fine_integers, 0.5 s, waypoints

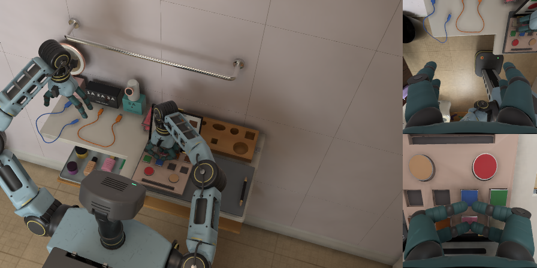R 489 35 21, -24 -1 -97, -4 100 0, 5, tips 19 -10 109, 19 10 109, -19 8 105, -19 -8 105. L 391 310 321, 0 0 -100, 0 -100 0, 112, tips 19 66 131, 19 -66 131, -19 -66 131, -19 66 131. Base. Camera -403 -338 1525, 57 15 -81, 32 -94 6
48894,3518,2100,581,-29030,72,471,1857,-1047,10921,1857,1044,10892,-1857,768,10531,-1857,-755,10530,39124,30977,32091,31398,5,-11,11170,1856,6611,13104,1857,-6609,13104,-1857,-6608,13104,-1857,6614,13101,0,0,0

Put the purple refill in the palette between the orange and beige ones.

48405,-191,5666,4605,-28394,639,1799,1857,-2047,10971,1857,2045,10942,-1857,2144,11054,-1857,-2138,11054,39255,30963,32105,31407,4,-30,11170,1857,6611,13104,1857,-6609,13103,-1857,-6608,13104,-1857,6614,13101,23,2,-2
